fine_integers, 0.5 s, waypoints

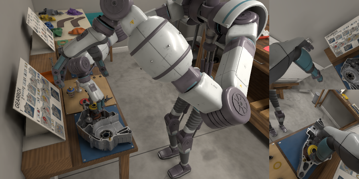R 670 22 130, 9 -20 -98, -42 88 -22, 39, tips 21 27 153, 30 86 154, 5 86 154. L 729 302 521, 0 0 -100, -100 0 0, 119, tips 22 14 152, 30 -130 154, 6 -130 154. Base. Camera 773 870 895, -29 -74 -61, -94 35 3
66983,2153,12963,-6733,30022,-3352,3886,2059,2702,15331,2992,8643,15401,534,8611,15412,72950,30217,52106,22175,-22179,-2,11900,2154,1365,15191,2990,-12961,15359,581,-13011,15448,0,0,0

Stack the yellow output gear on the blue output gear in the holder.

65981,-3235,15018,-6736,30031,-3366,2429,2414,5774,14434,2936,6863,14913,579,7623,15113,72946,30221,52067,22174,-22179,-8,11900,2154,1365,15191,2990,-12961,15359,581,-13012,15448,10,-12,2
